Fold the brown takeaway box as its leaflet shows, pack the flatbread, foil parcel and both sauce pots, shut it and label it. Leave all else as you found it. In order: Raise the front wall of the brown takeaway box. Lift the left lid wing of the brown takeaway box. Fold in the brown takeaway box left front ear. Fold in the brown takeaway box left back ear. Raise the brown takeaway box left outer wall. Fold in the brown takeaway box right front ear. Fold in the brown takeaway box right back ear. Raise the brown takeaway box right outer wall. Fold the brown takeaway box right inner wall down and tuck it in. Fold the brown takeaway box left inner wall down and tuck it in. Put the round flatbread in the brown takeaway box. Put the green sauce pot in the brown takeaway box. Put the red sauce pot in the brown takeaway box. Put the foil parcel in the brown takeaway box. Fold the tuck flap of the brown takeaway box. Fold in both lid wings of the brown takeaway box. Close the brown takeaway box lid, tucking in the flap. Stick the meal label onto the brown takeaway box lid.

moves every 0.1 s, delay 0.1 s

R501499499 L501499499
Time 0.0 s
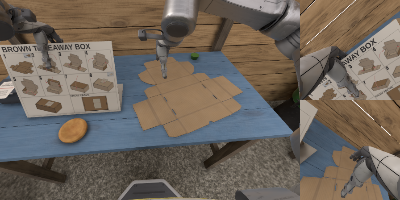C550 R512574357500600500495500600104t509490633i525612635m507613635r489613631e600532328 L411565360500600500505500400104t509510633i525388635m506387635r489387631e359564283

R501498499 L501498499
R501495499e500497500 L501494499e501496502
R501490499e500492500 L501489499e501491501
R501486499e500488500 L501485498e501488501
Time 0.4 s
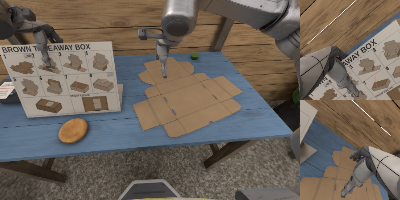C550 R512574357500600500495500600104t509490633i525612635m507613635r489613631e600532328 L411564360500600500505500400104t509510633i525388635m506387635r489387631e359564283

R501483499e500485500 L501482498e501485502
R501479499e500483500 L501479499e502482503
R501476499e500481500 L501476499e502480503
R501479499e500482500 L501478499e501481502
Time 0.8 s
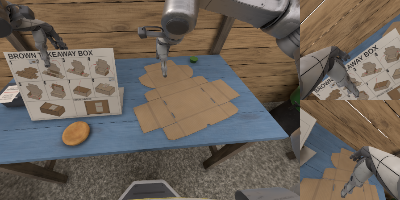C550 R512573357500600500495500600104t509490633i525612635m507613635r489613631e600533328 L411563359500600500505500400104t509510633i525388635m506387635r489387631e359564283

R501482499e500485500 L501482499e501484501
R501482499e500485501 L501482499e501484502
R501481499e500483501 L501481499e501483502
R501480498e500481500 L501479499e501481502
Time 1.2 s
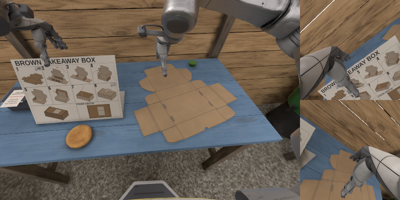C550 R512572357500600500495500600104t509490633i525612635m507613635r489613631e600532328 L411563359500600500505500400104t509510633i525388635m506387635r489387631e359564284

R501482498e500483500 L501481498e501483501
R501482499e500484501 L501482498e501484501
R501479499e500481501 L501479499e501481502
R501478499e500480500 L501478499e501480502
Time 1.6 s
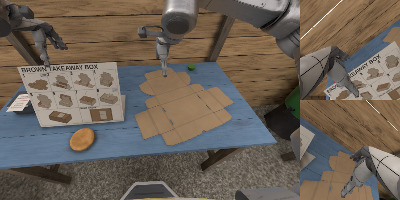C550 R512573357500600500495500600104t509490633i525612635m507613635r489613631e600533328 L411563359500600500505500400104t509510633i525388635m506387635r489387631e359564283

R501481499e500483500 L501481499e501482502
R501482499e500485501 L501482499e501484502
R501481499e500483501 L501480499e501483502
R501481499e500482500 L501480499e501482501
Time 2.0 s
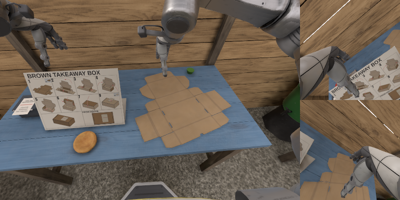C550 R512572357500600500495500600104t509490633i525612635m507613635r489613631e600531328 L411563359500600500505500400104t509510633i525388635m506387635r489387631e359562284

R501481498e500483500 L501480498e501482502
R501482498e500485500 L501482498e502484502
R501482499e500485501 L501482499e502484502
R501480499e500482501 L502480499e501481502
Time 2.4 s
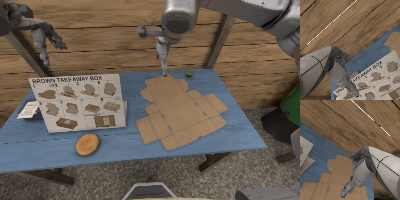C550 R512572357500600500495500600104t509490633i525612635m507613635r489613631e600532328 L411563359500600500505500400104t509510633i525388635m506387635r489387631e359563283

R501478499e500480500 L502478499e501480502
R502480499e500482500 L501479498e501482502
R502482499e500484500 L501481498e501483502
R501483499e500485501 L501483499e501484502
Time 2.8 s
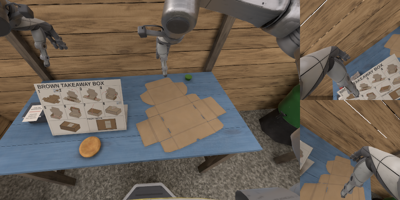C550 R512572357500600500495500600104t509490633i525612635m507613635r489613631e600532328 L411563359500600500505500400104t509510633i525388635m506387635r489387631e359563283

R501482499e500484501 L501482499e502483502
R501479498e500481501 L501478499e501481502
R501477498e500480500 L501477499e501479502
R501479498e500482500 L501479498e501481502
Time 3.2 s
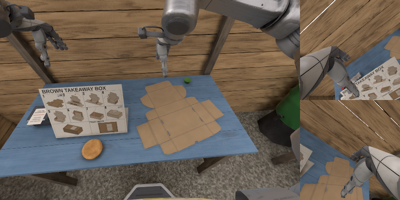C550 R512573357500600500495500600104t509490633i525612635m507613635r489613631e600533328 L411563359500600500505500400104t509510633i525388635m506387635r489387631e359564283

R501482499e500484500 L501481498e502484502
R501482499e500484501 L501482499e502484502
R501484499e500484501 L502484499e501483501
R501487499e500487501 L502487499e501486500
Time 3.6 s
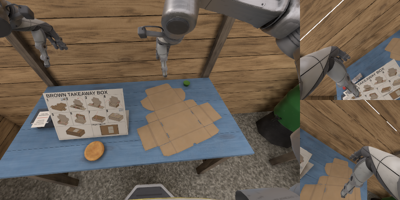C550 R512573357500600500495500600104t509490633i525612635m507613635r489613631e600533328 L411564359500600500505500400104t509510633i525388635m506387635r489387631e359564283

R501491499e500492501 L501491498e501492501
L501495498
hold
hold
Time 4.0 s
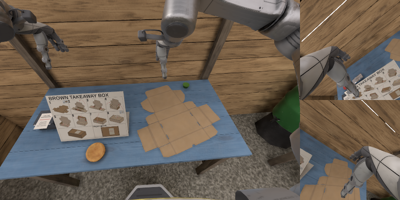C550 R511574357500600500495500600104t509490633i525612635m507613635r489613631e600532328 L411565359500600500505500400104t509510633i525388635m506387635r489387631e358564283

hold
hold
hold
R502499498 B499496502
B498488505
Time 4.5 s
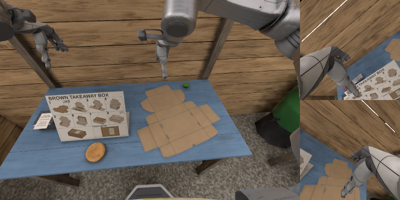C550 R512574357500600500495500600104t509490633i525612635m507613635r489613631e600532328 L411565359500600500505500400104t509510633i525388635m506387635r489387631e358564283

B497479510
B495470514
B494461517
B493453520
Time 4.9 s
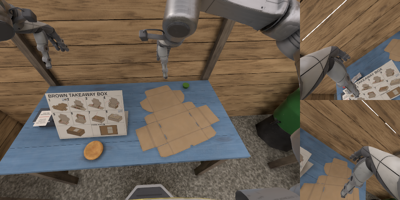C550 R513574357501600500495500600104t509490633i525612635m507613635r489613631e602532327 L412565359500600500505500400104t509510633i525388635m506387635r489387631e360564283

B492447523
B491442526
B491438528
B491435529
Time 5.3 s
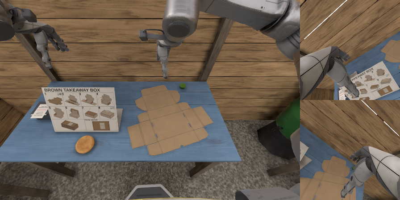C550 R512574357500600500495500600104t509490633i525612635m507613635r489613631e601532328 L411565359500600500505500400104t509510633i525388635m506387635r489387631e359564283

B491433530
B491432530
B491432530
B490434530
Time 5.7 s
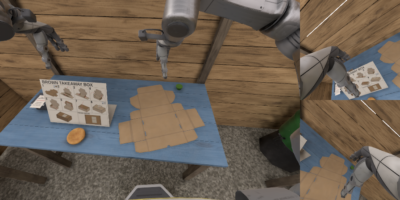C550 R512574357500600500495500600104t509490633i525612635m507613635r489613631e600532328 L411565359500600500505500400104t509510633i525388635m506387635r489387631e359564283

B491438528
B492442526
B492448523
B493454520
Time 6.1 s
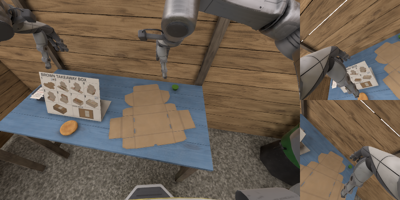C550 R512574357500600500495500600104t509490633i525612635m507613635r489613631e601532329 L411565359500600500505500400104t509510633i525388635m506387635r489387631e360564281

B494462517
L499499499 B495470514
B496479510
B498488505
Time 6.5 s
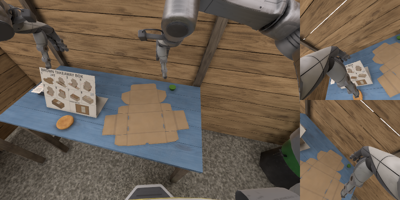C550 R511574357500600500495500600104t509490633i525612635m507613635r489613631e599532328 L411565359500600500505500400104t509510633i525388635m506387635r489387631e357564283

hold
R497499499
hold
hold
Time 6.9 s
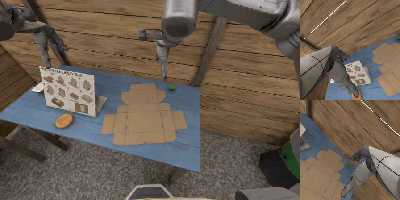C550 R512574357500600500495500600104t509490633i525612635m507613635r489613631e599532328 L411565359500600500505500400104t509510633i525388635m506387635r489387631e358564283

hold
hold
hold
hold
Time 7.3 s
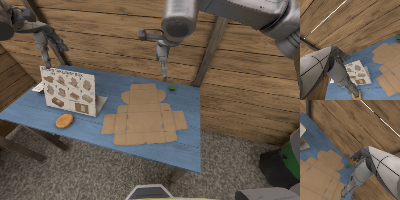C550 R512574357500600500495500600104t509490633i525612635m507613635r489613631e600532328 L411565359500600500505500400104t509510633i525388635m506387635r489387631e359564283

hold
hold
R500502496498501501500
R499508492495503503500e499503501
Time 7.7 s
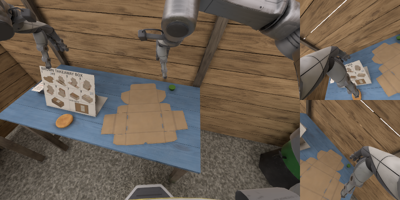C550 R512574357500600500495500600104t509490633i525612635m507613635r489613631e600532328 L411565359500600500505500400104t509510633i525388635m506387635r489387631e359564283

R496514489490505504500e498503502
R493520484485507506500e497503502
R490525479481510508500e495507503
R489527474477515508500e494508504
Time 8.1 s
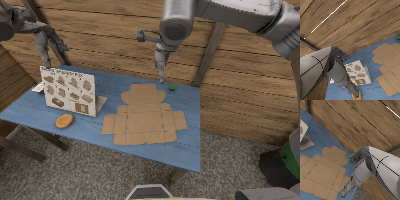C550 R509580352494599485502515599104t509490633i525612635m507613635r489613631e599533329 L411565359500600500505500400104t509510633i525388635m506387635r489387631e358564283

R488528471473519508500e494508504
R486528469470524508500e494508504
R484526469467530507500e494509504
R482523472464536505500e491512505
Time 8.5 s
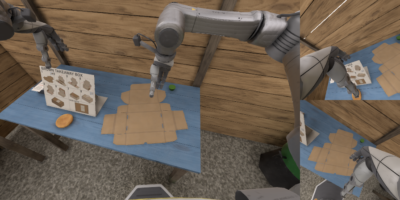C550 R502592339473584454524553582104t509490633i525612635m507613635r489613631e596536330 L411565359500600500505500400104t509510633i525388635m506387635r489387631e359564283

R481521477462541502500e491514505
R481520485460546498500e492511504
R481521494459550493500e491513504
R482523506459553488500e492513504
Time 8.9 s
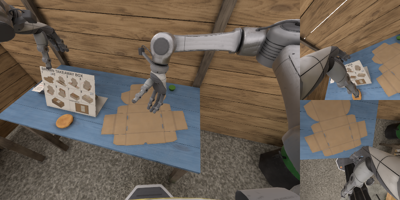C550 R492601328437552442554583516104t509490633i525612635m507613635r489613631e593541332 L411565359500600500505500400104t509510633i525388635m506387635r489387631e359564283

R485527516459555484500e490514504
R489532527459557481500e492514504
R496537535459558479500e492514503 Le501500501
R504543541460558477500e493514503
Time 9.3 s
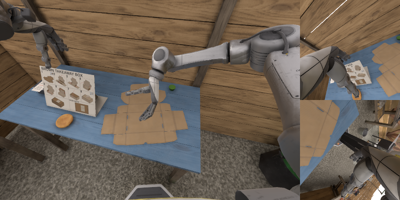C550 R483612337413545478544550425104t509490633i525612635m506613635r489613631e589546334 L411565359500600500505500400104t509510633i525388635m506387635r489387631e359564283

R513547545462556476500e492513503
R521550547463555476500e493514502
R528549547465554477500e493512502
R535548545469551479500e494510501
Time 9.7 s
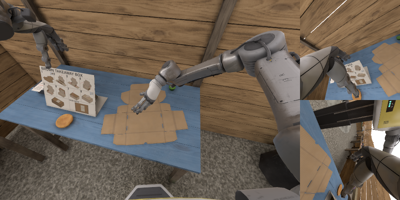C550 R488634358433573512472490404104t509490633i525612635m506613635r489613631e585550335 L411564359500600500505500400104t509510633i525388635m506387635r489387631e359564283

R540543542472548481500e495510501
R541539538475545484500e494509501
R542534535479542486500e496508500
R540528530483537488500e497507500
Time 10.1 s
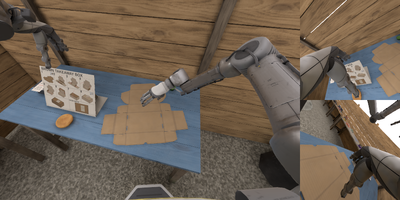C550 R505654376467594510413474458104t509490633i525612635m506613635r489613631e583554335 L411565359500600500505500400104t509510633i525388635m506387635r489387631e359564283

R536522525487532491500e496506501
R532517520490527493500e495505502
R526512515492521494500
R519508510495514496500
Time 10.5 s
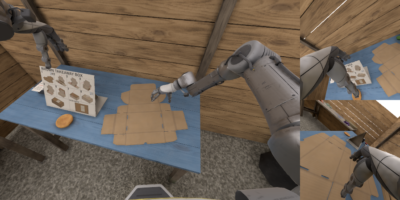C550 R521665388483599499402483510104t509490633i525612635m506613635r489613631e582556335 L411565359500600500505500400104t509510633i525388635m506387635r489387631e358564282

R511504506498508498500
hold
hold
hold
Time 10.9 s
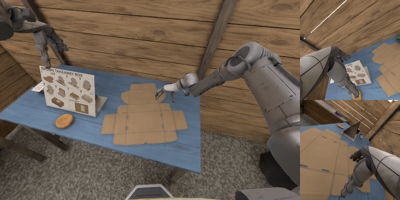C550 R527668391486599496404488524104t509490633i525612635m506613635r489613631e582557335 L411565359500600500505500400104t509510633i525388635m506387635r489387631e358564283

hold
hold
R502498498
R502498497
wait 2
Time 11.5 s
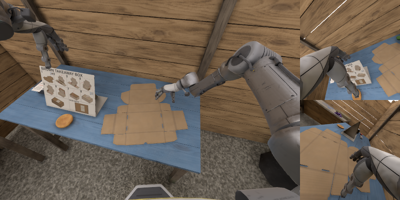C550 R527667391486599496404488524104t509490633i525612635m506613635r489613631e583557335 L411565359500600500505500400104t509510633i525388635m506387635r489387631e359564283

hold
Li499500500m500505500r500501500
Li496500500m499530495r499519501
Li493500500m499557473r499551488
Li493500500m500555455r500566456
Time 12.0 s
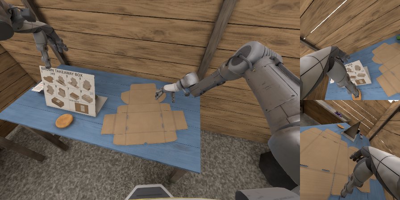C550 R527667391486599496404488524104t509490633i525612635m506613635r489613631e583557335 L411565359500600500505500400097t509510633i522387635m506407633r488399632e359564283

R501499499500501500500 Lm501532453r501546445
Lm501510472r502518458
R501499498500500500500
Lm500501496r501501493
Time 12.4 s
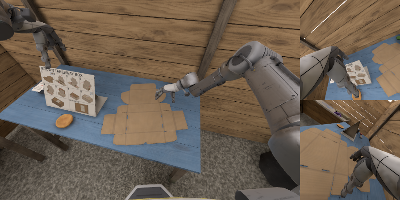C550 R527667391486599496404488525104t509490633i525612635m506613635r489613631e583557335 L411565359500600500505500400074t509510633i517388634m507452583r489457577e359564283

Lr500499495
Lm500500499r500499497
L502502501
L506510507499500499500e503502505
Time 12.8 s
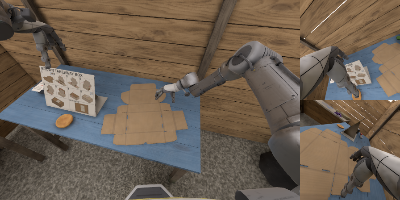C550 R527667391486599496404488525104t509490633i525612635m506613635r489613631e583557335 L411565359500600500505500400074t509510633i517388634m507453580r489456571e359564283

R501499499 L511522515499501497500e504505505
L515534523498502496500e506510507
L518548529498502496500e509514510
L522562532498502496500e511516512
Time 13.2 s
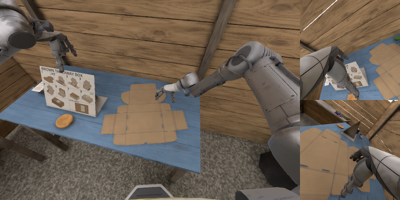C550 R527668391486599496404488525104t509490633i525612635m506613635r489613631e583557335 L416577367504600496503496400074t509510633i517388634m507453580r490456571e360566285

L524575530498503497500e511517511
L525584526499504497500e513520511
L523591519499505498500e513521510
L521595510499506500500e514520510
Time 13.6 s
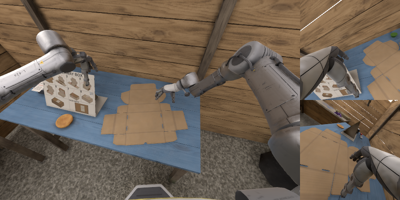C550 R527668391486599496404488525104t509490633i525612635m506613635r489613631e583557335 L426611380508599492497492400074t509510633i517388634m507453580r490456572e365572289

L518593502500508501500e514520509
L515587494500509501500e513519507
L512579487500509501500e512517506
L509566484500508502500e510514505
